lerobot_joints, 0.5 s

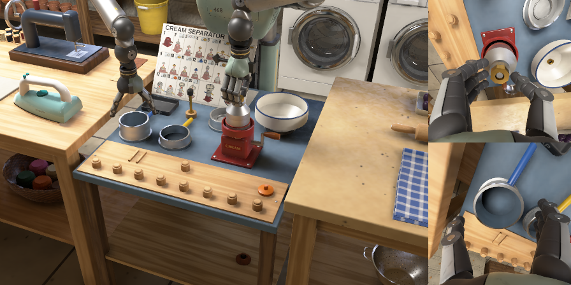R joints 106 49 -124 116 -66 1 29, 457 -264 96, 0 0 -100, -58 82 1, 126, tips 0 -76 145, 23 74 146, 0 74 147, -23 74 146. L joints 119 33 -112 123 -72 17 165, 439 135 228, 0 0 -100, -97 22 0, 40, tips 0 30 145, 23 -28 146, 0 -28 147, -23 -28 147. Torso joints 683. Base. Camera 1735 573 1010, -76 -31 -58, -37 93 -1
{"right_j1.pos": 106.1, "right_j2.pos": 49.0, "right_j3.pos": -123.7, "right_j4.pos": 116.0, "right_j5.pos": -66.1, "right_j6.pos": 0.5, "right_j7.pos": 28.9, "right_grip.pos": 100, "right_thumb_x.pos": 0.0, "right_thumb_y.pos": -75.9, "right_thumb_z.pos": 144.9, "right_index_x.pos": 23.0, "right_index_y.pos": 73.8, "right_index_z.pos": 146.5, "right_middle_x.pos": 0.0, "right_middle_y.pos": 73.6, "right_middle_z.pos": 146.8, "right_ring_x.pos": -23.0, "right_ring_y.pos": 74.0, "right_ring_z.pos": 146.4, "left_j1.pos": 119.3, "left_j2.pos": 32.8, "left_j3.pos": -112.3, "left_j4.pos": 122.6, "left_j5.pos": -71.9, "left_j6.pos": 17.2, "left_j7.pos": 164.9, "left_grip.pos": 32, "left_thumb_x.pos": 0.0, "left_thumb_y.pos": 29.6, "left_thumb_z.pos": 145.1, "left_index_x.pos": 23.0, "left_index_y.pos": -27.8, "left_index_z.pos": 146.4, "left_middle_x.pos": 0.0, "left_middle_y.pos": -27.8, "left_middle_z.pos": 146.6, "left_ring_x.pos": -23.0, "left_ring_y.pos": -27.7, "left_ring_z.pos": 146.6, "t1.pos": 682.8, "forward.pos": 0.0, "left.pos": 0.0, "turn_left.pos": 0.0}

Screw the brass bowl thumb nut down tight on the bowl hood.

{"right_j1.pos": 106.0, "right_j2.pos": 48.9, "right_j3.pos": -123.8, "right_j4.pos": 115.9, "right_j5.pos": -66.0, "right_j6.pos": 0.4, "right_j7.pos": 28.8, "right_grip.pos": 100, "right_thumb_x.pos": 0.0, "right_thumb_y.pos": -75.8, "right_thumb_z.pos": 144.9, "right_index_x.pos": 23.0, "right_index_y.pos": 73.0, "right_index_z.pos": 146.7, "right_middle_x.pos": 0.0, "right_middle_y.pos": 73.3, "right_middle_z.pos": 146.8, "right_ring_x.pos": -23.0, "right_ring_y.pos": 74.0, "right_ring_z.pos": 146.5, "left_j1.pos": 120.9, "left_j2.pos": 32.1, "left_j3.pos": -114.5, "left_j4.pos": 122.5, "left_j5.pos": -69.9, "left_j6.pos": 17.9, "left_j7.pos": 129.7, "left_grip.pos": 12, "left_thumb_x.pos": 0.0, "left_thumb_y.pos": 18.1, "left_thumb_z.pos": 143.3, "left_index_x.pos": 23.0, "left_index_y.pos": -18.7, "left_index_z.pos": 146.0, "left_middle_x.pos": 0.0, "left_middle_y.pos": -19.2, "left_middle_z.pos": 146.3, "left_ring_x.pos": -23.0, "left_ring_y.pos": -18.0, "left_ring_z.pos": 146.3, "t1.pos": 683.9, "forward.pos": 0.1, "left.pos": 0.1, "turn_left.pos": 0.0}
